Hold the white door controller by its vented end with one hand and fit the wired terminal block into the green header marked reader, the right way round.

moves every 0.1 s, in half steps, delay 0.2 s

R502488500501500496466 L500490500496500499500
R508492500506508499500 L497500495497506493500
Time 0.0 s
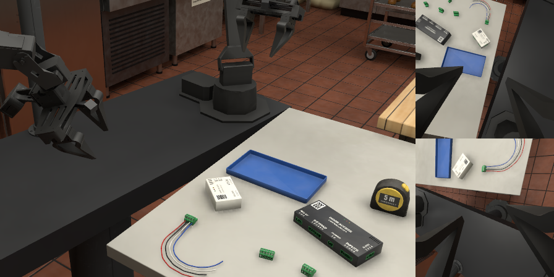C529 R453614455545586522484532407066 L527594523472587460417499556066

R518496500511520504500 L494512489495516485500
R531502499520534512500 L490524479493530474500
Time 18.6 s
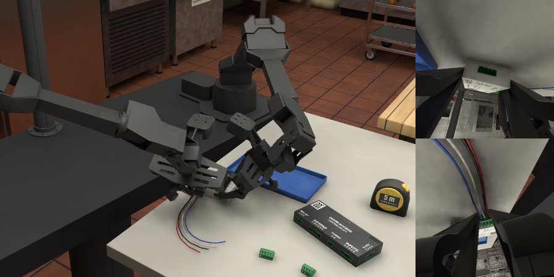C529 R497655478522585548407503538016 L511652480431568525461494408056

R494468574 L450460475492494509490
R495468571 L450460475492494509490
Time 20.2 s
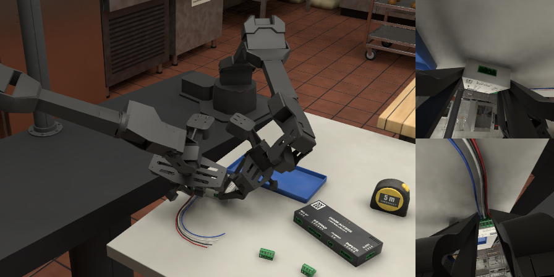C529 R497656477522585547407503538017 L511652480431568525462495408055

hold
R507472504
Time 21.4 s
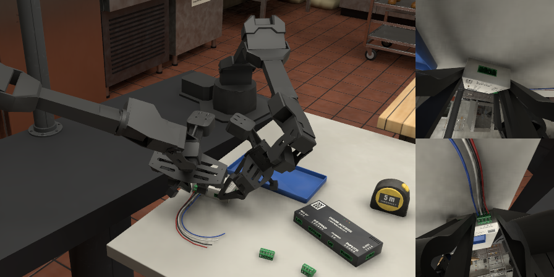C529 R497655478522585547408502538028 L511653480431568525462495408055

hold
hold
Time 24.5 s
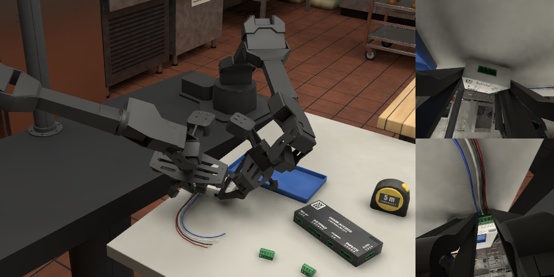C529 R497654478522585547407504537019 L511652480431568525462495408055

R502472546510488494500
hold
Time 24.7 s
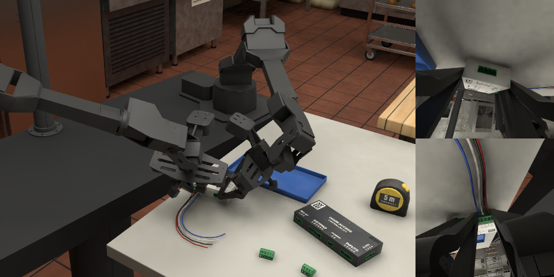C529 R497654478521585548406504535019 L510652480431568525461494408055

R503472544508492493500
R505472536 L486468481
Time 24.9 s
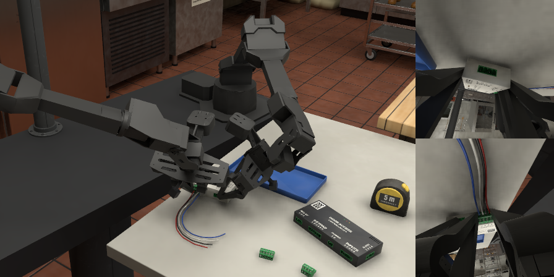C529 R497654478520585548406503533019 L510652480431568525461494408055

R507470524506496493500 L491468484491496502500
R510470512504498493500 L497470485492496500500
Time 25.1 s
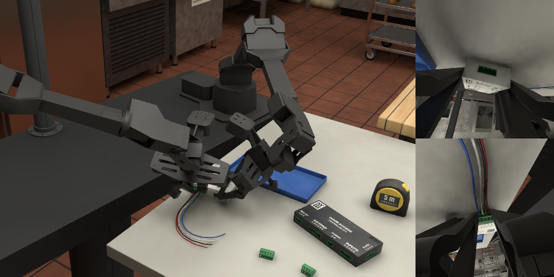C529 R497654478520585548406503533019 L510652480431568525461494408055

R511468504 L503472486
R512468503502500492500
L503472488
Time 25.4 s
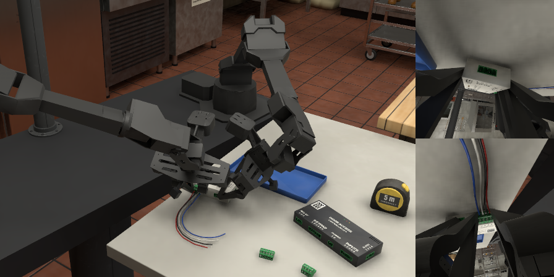C529 R497654478519585548405503532019 L511652480431568525461494408055

L503472488494498499500
hold
hold
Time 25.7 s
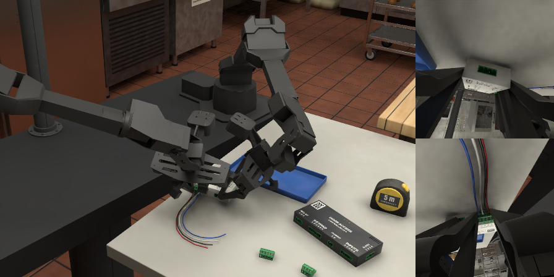C529 R497654478520585548405503532019 L511652480431568524462494408055

R509470506
hold
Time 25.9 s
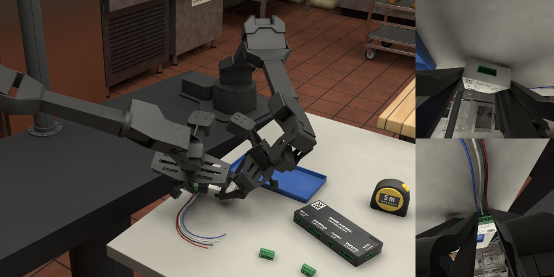C529 R498654477520585548405503533019 L511652479431568524462494408055

hold
R509472506501500494513 L500476490
L500480490494498501500
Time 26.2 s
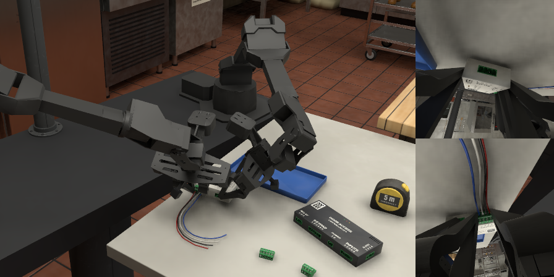C529 R498654477520585548406504533019 L511652479431569524462495408055

L500488490
R507468504 L500496492496498501511
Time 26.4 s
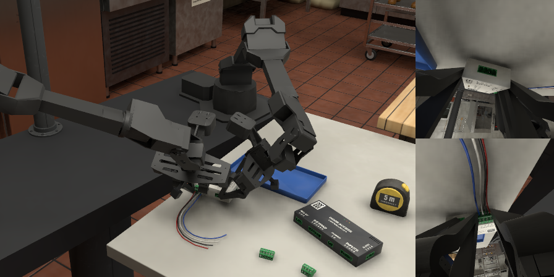C529 R498654477520585548406504533031 L511652479431569524462494408055

R509450498504500493500 L500498492
R510430492504500491500
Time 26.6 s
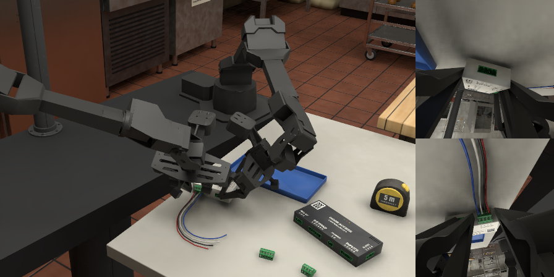C529 R498654477520585548406504533032 L511652479431569524462494408056

R509408486
R508388483 L501488494
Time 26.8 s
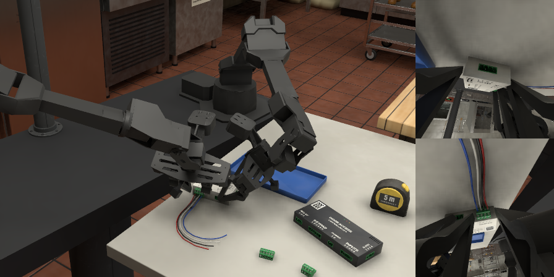C529 R498654477519585548405503532032 L511652479431569524462494407066

R505366478503502486500 L506468491494500501500
R501356476 L511446488490500500500
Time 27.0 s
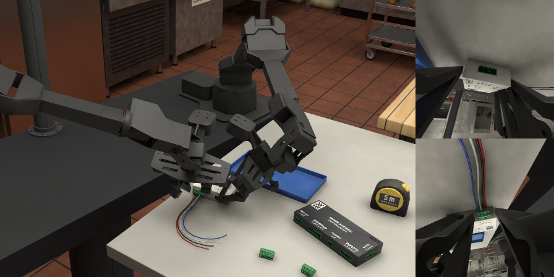C529 R497652476518586548405502532032 L511653479431569524463494407066

R496358471 L519424486
R494366470 L525406487488500499500
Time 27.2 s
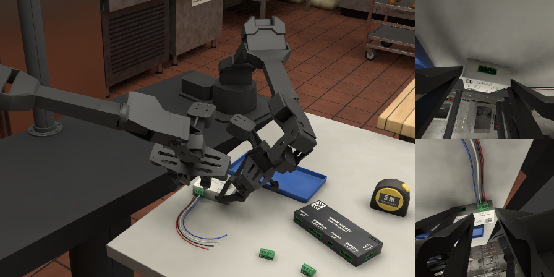C529 R497647475519585549406502533032 L511652479431569524462494408066

R494376472 L531390490
R495388474 L532384493
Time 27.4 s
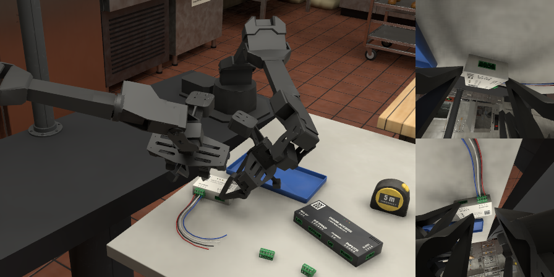C529 R496641473519585549406502533032 L512650478431569523462494408066

R499406484 L530388492492500498500
R500422490 L528398494492500498500
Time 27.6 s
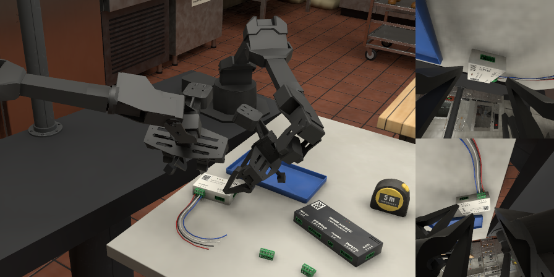C529 R495636470519585549406502533032 L514646478431568524462494408066

L524414495494500501500
L519434496496500501500
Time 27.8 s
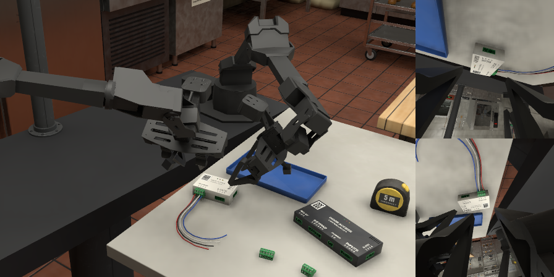C529 R495633469519585549406503533032 L517640477431569524462494408066

L513454497
hold
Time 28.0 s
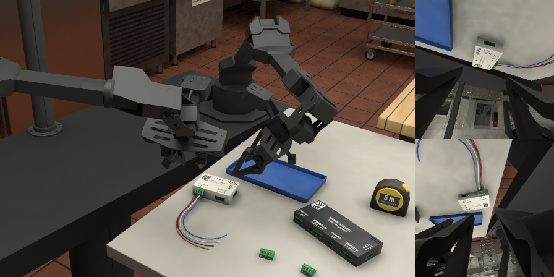C529 R495632469519585549406503533032 L518634477431569523462493408066

L504482499
hold
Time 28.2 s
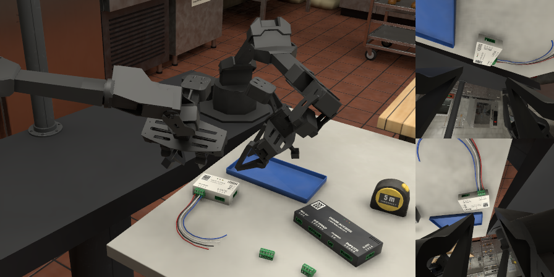C529 R495632469519585549406503533032 L519632477431569523462493408066

L502484498
hold
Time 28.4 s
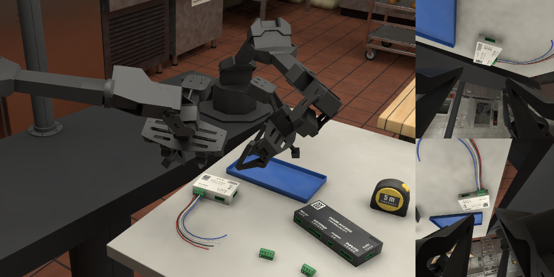C529 R495632469519585549406503533032 L519632477431569523462494408066

hold
hold
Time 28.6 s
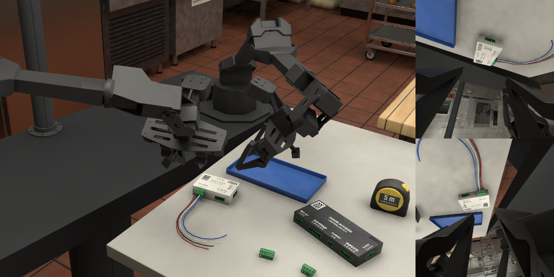C529 R495632469519585549406503533032 L519632477431569523462494408066

hold
hold
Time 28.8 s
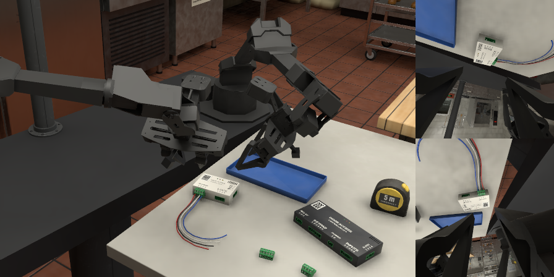C529 R495632469519585549406503533032 L519632477431569523462494408066

hold
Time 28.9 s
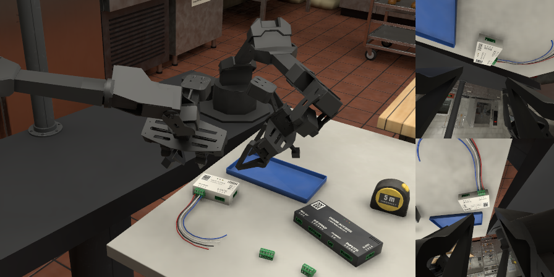C529 R495632469519585549406503533032 L519632477431569523462494408066

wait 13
R502444498
done
